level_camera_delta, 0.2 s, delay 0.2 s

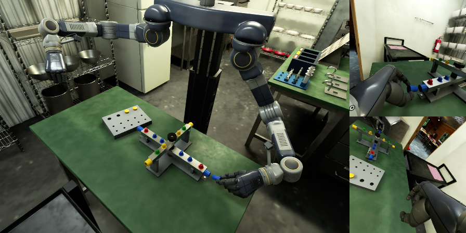R -461 469 751, 0 100 0, 36 0 -93, 21, tips 15 22 124, 15 72 125, 7 44 74, -10 40 66, -21 40 59. L 213 621 391, -67 63 39, 65 26 71, 8, tips 15 -32 124, 15 -64 125, 7 -45 62, -10 -43 55, -22 -42 50. Base. Camera 1527, 4 64 77, 100 -6 0

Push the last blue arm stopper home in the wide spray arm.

R500500500t501500500i500500500m500500500r500500500l500500499 L495505504501499500492t502485496i502515496m500500500r500500501l500500500 B500500500
